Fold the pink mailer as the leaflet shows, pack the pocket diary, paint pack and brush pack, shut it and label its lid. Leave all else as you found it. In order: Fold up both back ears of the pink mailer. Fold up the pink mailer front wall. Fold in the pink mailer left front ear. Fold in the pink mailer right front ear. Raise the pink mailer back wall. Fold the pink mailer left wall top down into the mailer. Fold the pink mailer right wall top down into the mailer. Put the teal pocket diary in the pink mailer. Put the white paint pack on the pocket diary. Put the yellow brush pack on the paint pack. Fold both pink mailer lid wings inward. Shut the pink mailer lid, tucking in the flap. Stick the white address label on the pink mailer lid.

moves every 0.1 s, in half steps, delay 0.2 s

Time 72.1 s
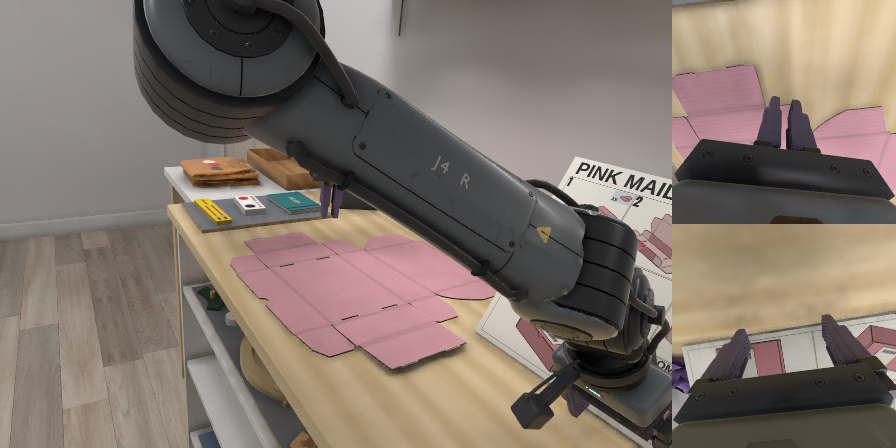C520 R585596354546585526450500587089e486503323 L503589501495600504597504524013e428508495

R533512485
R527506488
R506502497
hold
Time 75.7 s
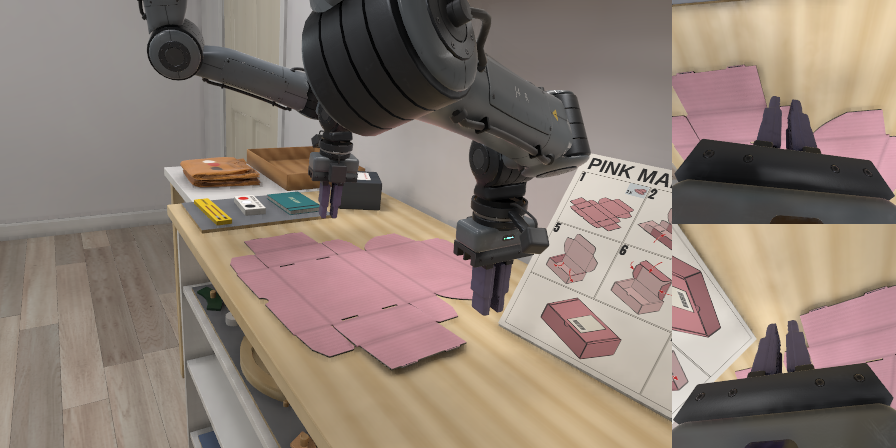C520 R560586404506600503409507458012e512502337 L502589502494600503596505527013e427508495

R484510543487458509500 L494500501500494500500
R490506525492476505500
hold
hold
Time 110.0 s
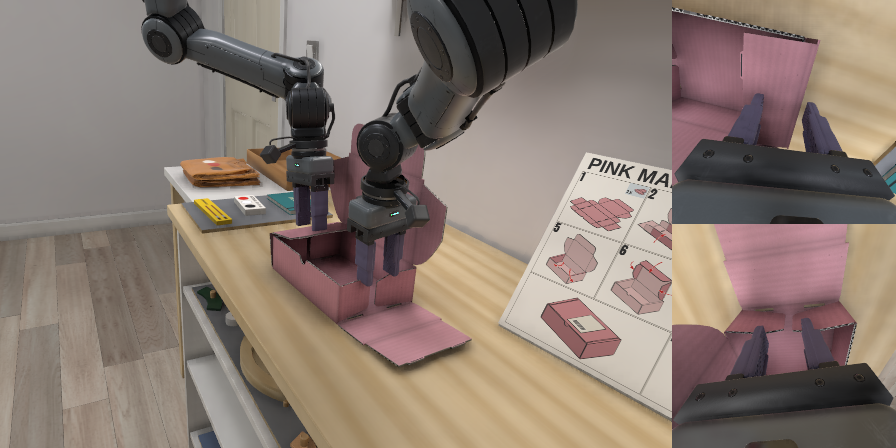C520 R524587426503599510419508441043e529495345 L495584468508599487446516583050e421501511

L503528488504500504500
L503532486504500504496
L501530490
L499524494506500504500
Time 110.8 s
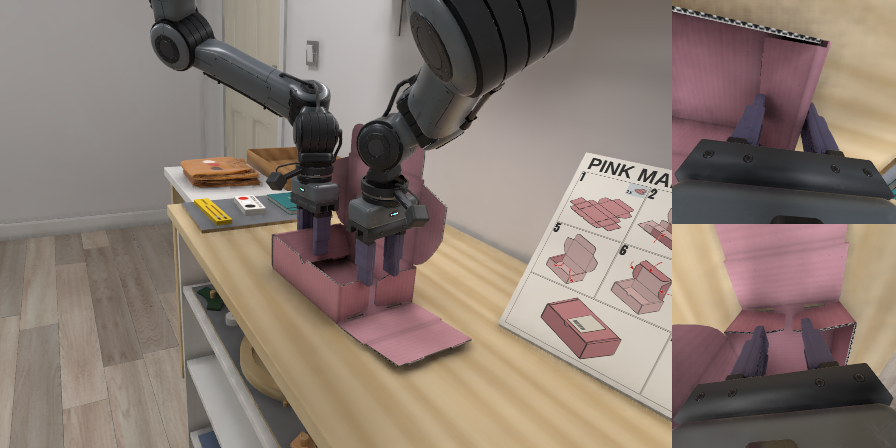C520 R524587426503599510419508441043e529495345 L496594466501600497445503584046e427504505

L491502507525500516500
L491502507521500514490
L489502509511500507488
L491504507500500500490
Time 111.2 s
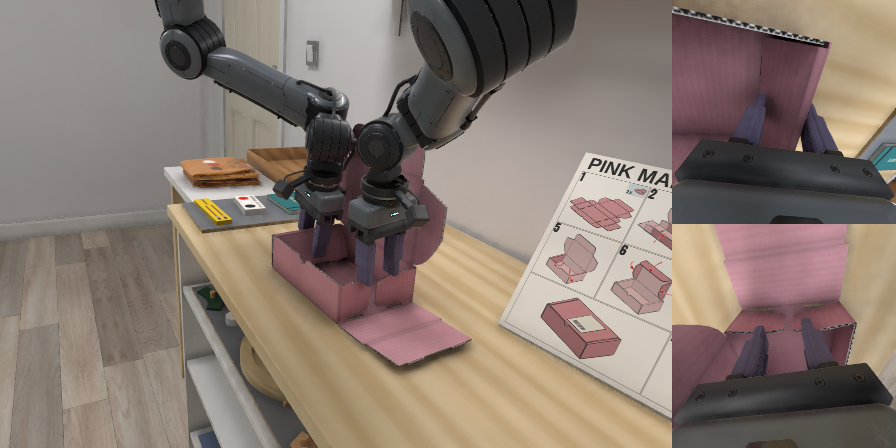C520 R524587426503599510419508441043e529495345 L495594468489598517447480582038e434507495

L491506507492500495490
L489508507490500495490e489492535
L489510507494500497490
L489510507498500500490
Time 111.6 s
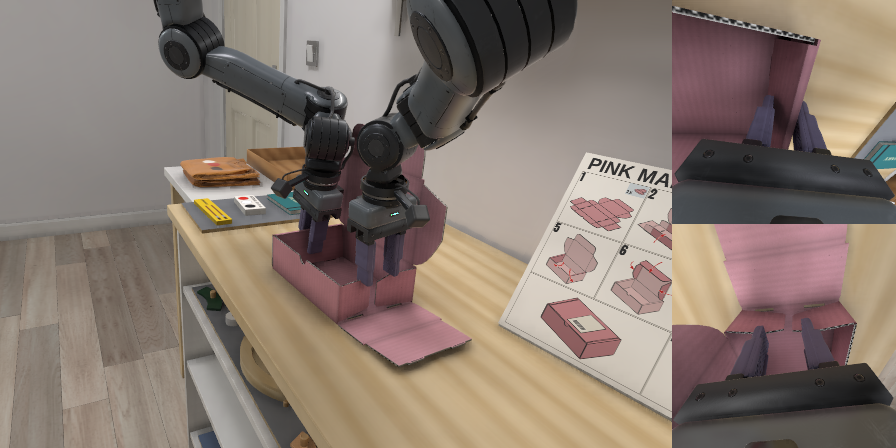C520 R524587426503599510419508441043e529495345 L494594469491598515446483583025e434507496

L489510507502500502490
L492510505504500504492
L492510503504500504493
L492510503504500504493
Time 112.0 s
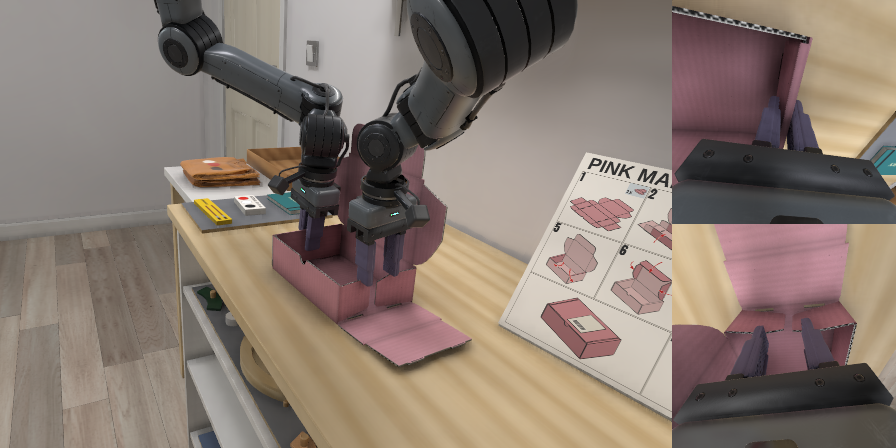C520 R524587426503599510419508441043e529495345 L494594470493599511446487583015e432506500

L492510503506500504493
hold
hold
L494506501500500502500
L496502500496500500532
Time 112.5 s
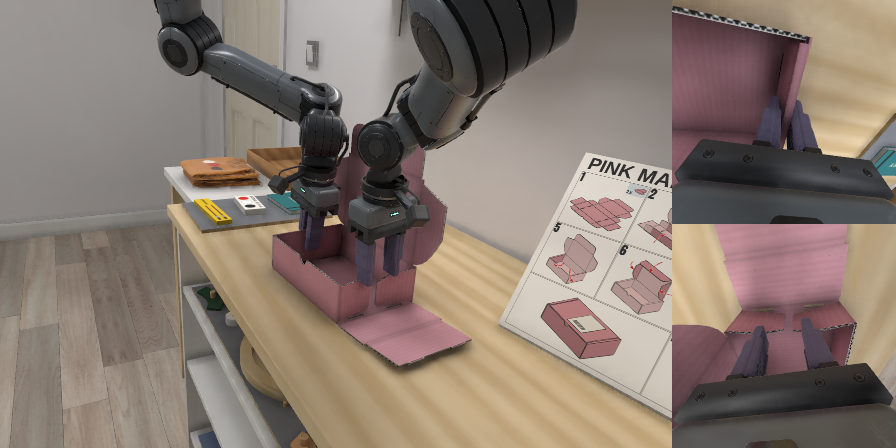C520 R524587426503599510419508441043e529495345 L494594470493599511446487583014e432506500

L496500500
hold
hold
L496502498502500502500
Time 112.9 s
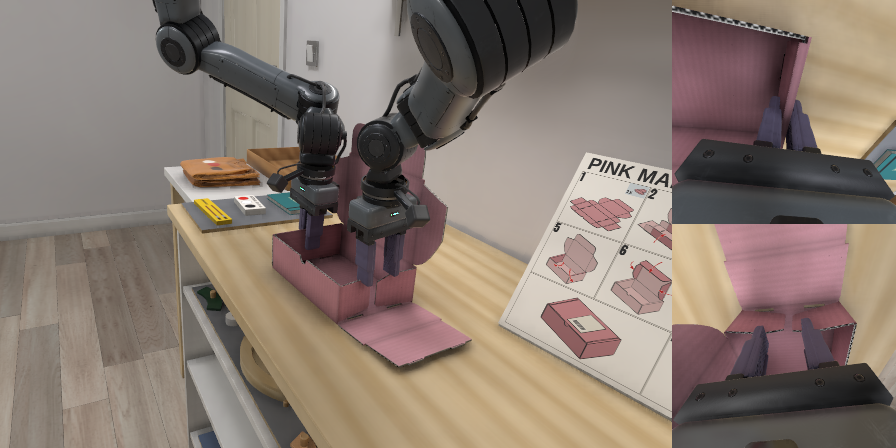C520 R524587426503599510419508441043e529495345 L494594470495600508446491583020e430505502

hold
R495526486496500502505 L496504500500504500537
R498528482496500500500 L498506504498526496500
R498530480 L503504508499550490500
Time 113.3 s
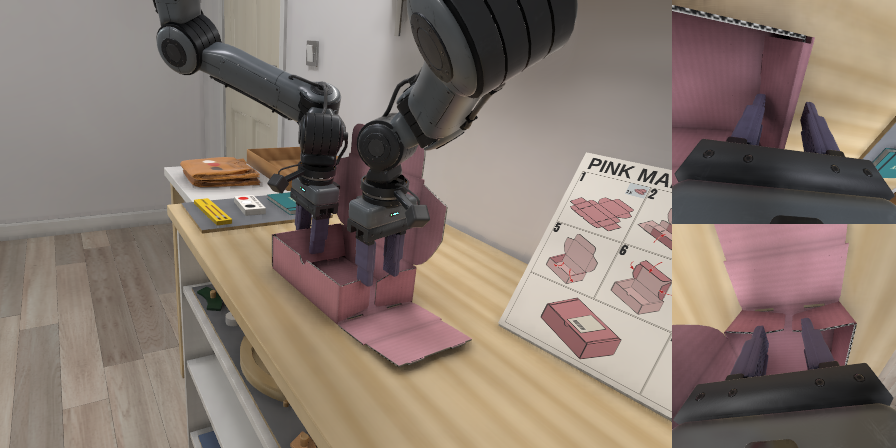C520 R524587426503599510419508441043e529495345 L494594470494599509446490584053e431506501

R498532480496500500500 L509496509510564483500
R498532480 L512486505522570478500
L508480501530566476500e529456565
L506476501532558479500e538458551
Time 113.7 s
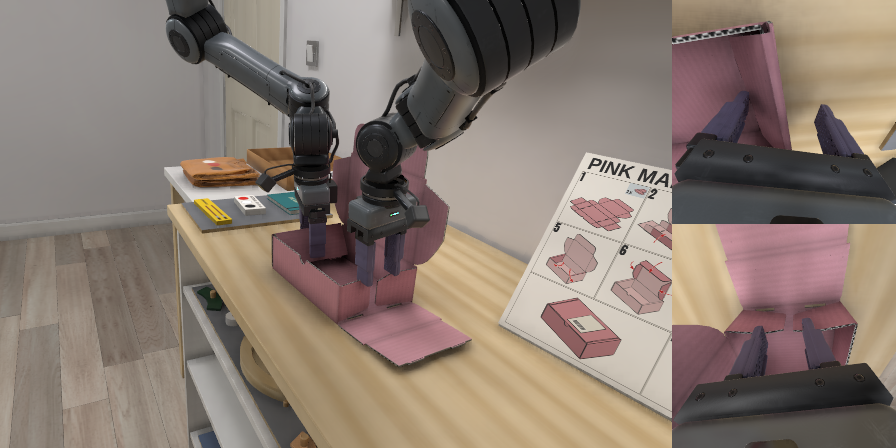C520 R524587426504599511419510442045e529494344 L496593472508599513481488597084e432501511

L506476499534554481500e559458539
L508478495537556485500e591456520
L509484493539556491500e607460497
L511498491534552501500e582476483
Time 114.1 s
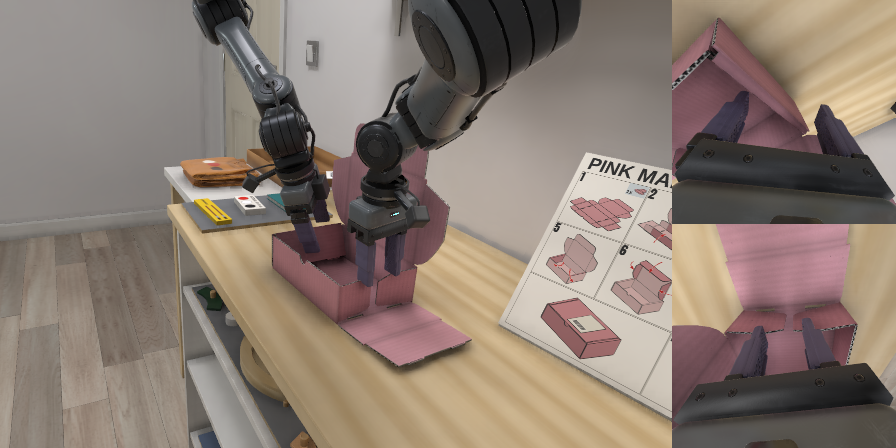C520 R524587426504599511419510442045e529494344 L498588472533590528520464591084e441491523

L509512489527544510500e544496478
L505516488519532514500e522506478
L501512492515522511500e509508485
L494506501e502502496
